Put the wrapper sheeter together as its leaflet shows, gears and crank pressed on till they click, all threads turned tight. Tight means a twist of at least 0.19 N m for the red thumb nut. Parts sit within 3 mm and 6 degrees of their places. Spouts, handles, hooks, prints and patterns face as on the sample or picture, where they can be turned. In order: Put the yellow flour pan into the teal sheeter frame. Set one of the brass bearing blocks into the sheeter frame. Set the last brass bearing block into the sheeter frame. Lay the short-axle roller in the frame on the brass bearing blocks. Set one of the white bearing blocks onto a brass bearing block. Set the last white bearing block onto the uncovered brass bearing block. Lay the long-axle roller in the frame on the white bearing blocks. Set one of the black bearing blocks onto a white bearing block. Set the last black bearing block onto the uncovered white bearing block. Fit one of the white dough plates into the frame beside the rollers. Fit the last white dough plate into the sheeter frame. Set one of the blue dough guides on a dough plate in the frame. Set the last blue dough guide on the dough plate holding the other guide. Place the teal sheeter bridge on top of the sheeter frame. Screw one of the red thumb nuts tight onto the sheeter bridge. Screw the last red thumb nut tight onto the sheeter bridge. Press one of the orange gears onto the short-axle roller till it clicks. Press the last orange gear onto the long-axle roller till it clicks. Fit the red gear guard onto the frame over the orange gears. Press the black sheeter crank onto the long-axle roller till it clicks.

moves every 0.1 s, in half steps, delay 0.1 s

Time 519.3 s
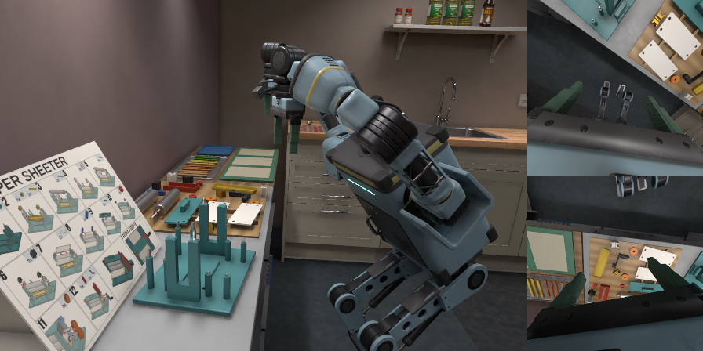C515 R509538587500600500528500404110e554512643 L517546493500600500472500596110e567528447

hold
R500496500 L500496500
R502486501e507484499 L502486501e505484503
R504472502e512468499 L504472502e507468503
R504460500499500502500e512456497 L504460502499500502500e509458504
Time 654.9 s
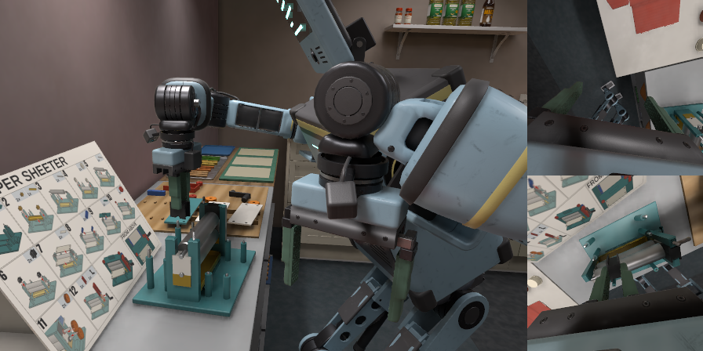C515 R461570434501600500531499595020e466526508 L526558344500600500414500551110e592534319

R522502424499480502500
R514500447499484502500
R509500467498490499500
R505502485498496499500
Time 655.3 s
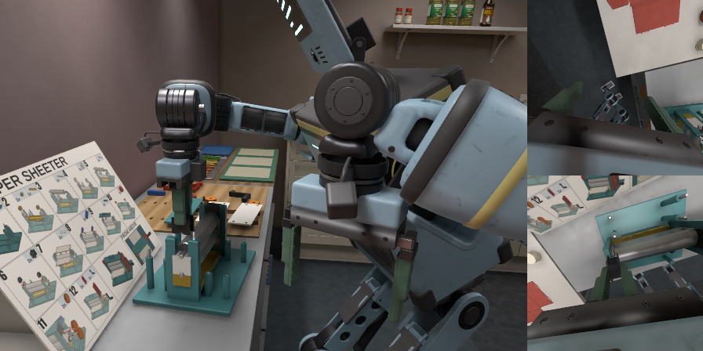C515 R465570420500600501518499598020e469526497 L526558344500600500414500551110e592534319

hold
hold
hold
R499502502
R496504503501500503500
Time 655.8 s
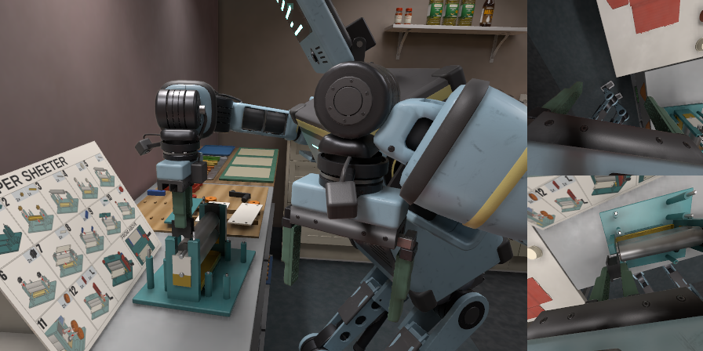C515 R466571418501600500516500599020e470526495 L526558344500600500414500551110e592534319

R497508501
R500512500
R500520500
R499528502
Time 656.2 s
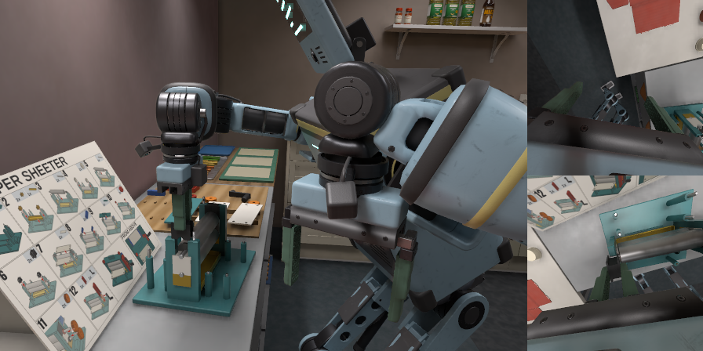C515 R466573419500600500516500599020e469527496 L526558344500600500414500551110e592534319

R500534500
R500536500
R500526500
R500514500
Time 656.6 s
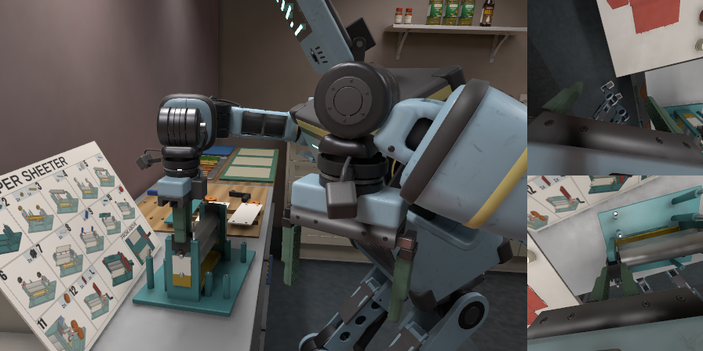C515 R466579419500600500516500599020e469530496 L526558344500600500414500551110e592534319

hold
R500502500
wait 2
R500502500500500500510
R500502500500500500506
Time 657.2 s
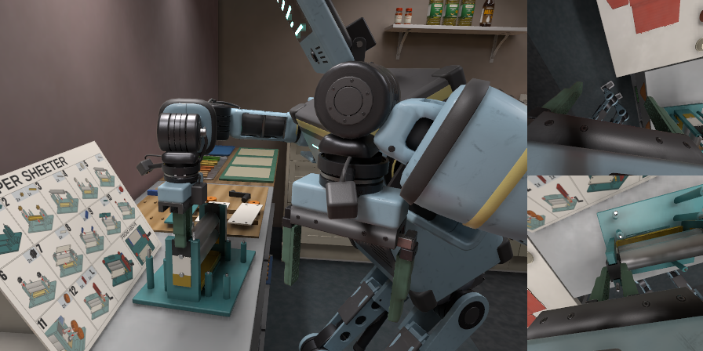C515 R466581419500600500516500599020e469531496 L526558344500600500414500551110e592534319

hold
hold
hold
hold
R500488500
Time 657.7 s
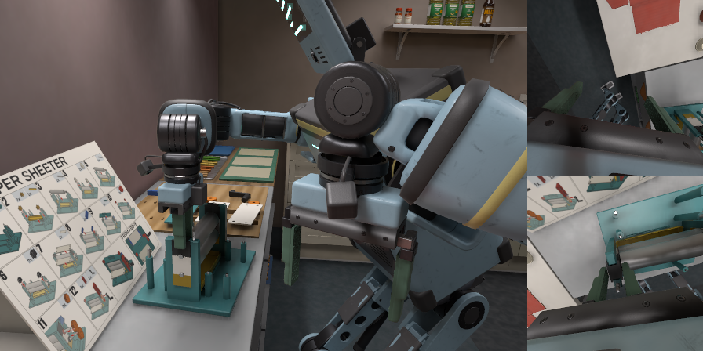C515 R466581419500600500516500599026e469531496 L526558344500600500414500551110e592534319

R499476502
R501466512497496501500
R505462527495490502540
R511466552492484503540
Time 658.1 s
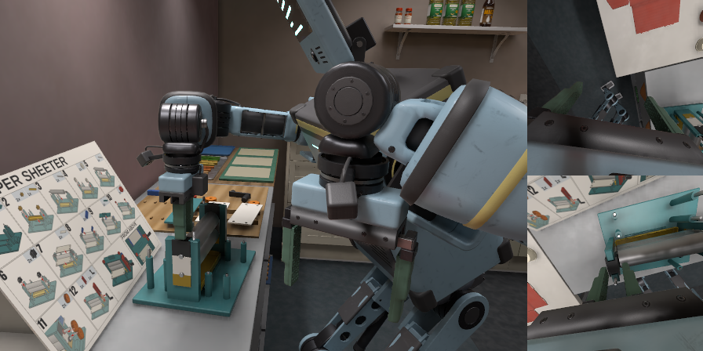C515 R466576420499600499514501599026e468529497 L526558344500600500414500551110e592534319

R517474572489478504540e482484589
R519484591487470505540e484494614
R523492601484466506535e490508624
R524496604484466506500
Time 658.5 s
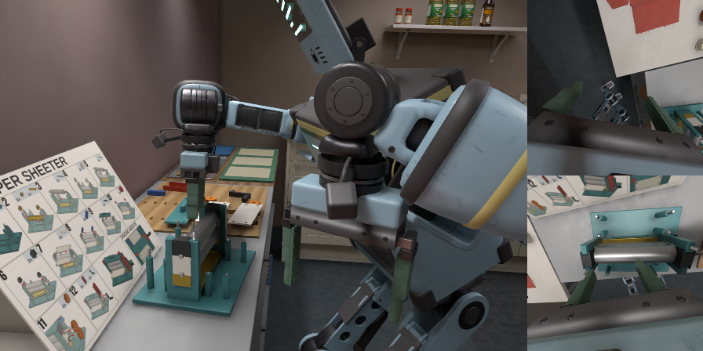C515 R469571437496599489495510599077e465526516 L526558344500600500414500551110e592534319

R524496604485468508500
R524494604485466508500
R526494605485466508500
R523498606486468511500
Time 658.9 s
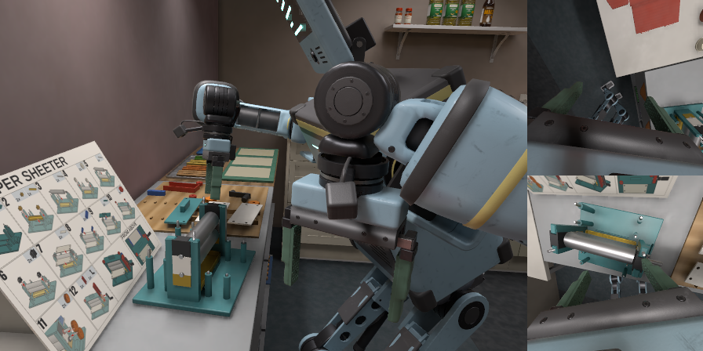C515 R475569460494597476469521593091e467530545 L526558344500600500414500551110e592534319

R520504602485468513500
R515514600487468514500
R509524597487468514500
R503536597487468514500
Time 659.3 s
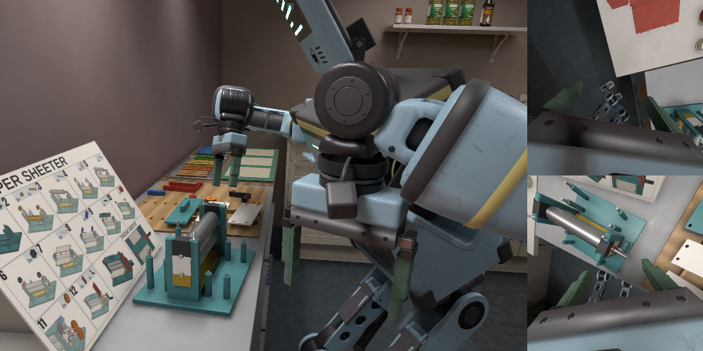C515 R478572485492592462443527578091e487538581 L526558344500600500414500551110e592534319

R498542594486470516500
R498544594487470518500
R498544592487470518500
R498544592487472518500
